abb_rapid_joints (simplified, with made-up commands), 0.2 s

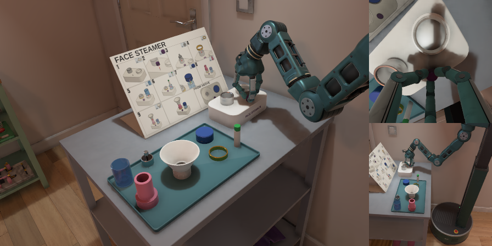R joints 2 27 102 25 -96 149, 545 27 82, -1 -1 -100, -78 -63 1, 16, tips 0 -13 151, 16 9 152, -15 9 152. Torso joints 631. Base. Camera -226 585 601, 78 -30 -55, -41 -91 -9
MoveAbsJ [2.1,27.0,101.8,24.7,-96.4,148.8], v10, fine, tool0;
g_MoveTo 15.9;
Set_thumb [0.0,-13.3,150.6];
Set_index [15.5,9.0,151.7];
Set_middle [-15.2,8.8,151.9];
Set_torso [630.7];
Set_base [0.0,0.0,0.0];

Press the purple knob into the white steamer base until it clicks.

MoveAbsJ [2.1,26.3,100.4,24.6,-94.5,147.9], v40, fine, tool0;
g_MoveTo 37.7;
Set_thumb [0.0,17.0,130.2];
Set_index [-29.3,-13.0,105.3];
Set_middle [29.8,-13.2,105.8];
